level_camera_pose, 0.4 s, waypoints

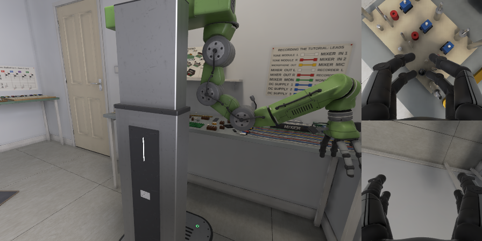R 554 266 521, 18 98 -9, 23 5 97, 126, tips 18 -74 147, 18 74 147, -18 74 147, -18 -74 147. L -450 274 1469, -16 87 47, 95 0 32, 23, tips 19 20 147, 18 -20 147, -18 -17 145, -18 16 145. Base. Camera 1107, 1 24 97, 100 -2 0
R639566380518598491523505597126t500500500i500500500m500500500r500500500 L387569617484587547595500532023t500500500i500500500m500500500r500500500 B500500500

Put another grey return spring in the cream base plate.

L389563618484587547595500532023i500499500m500497502r500504501
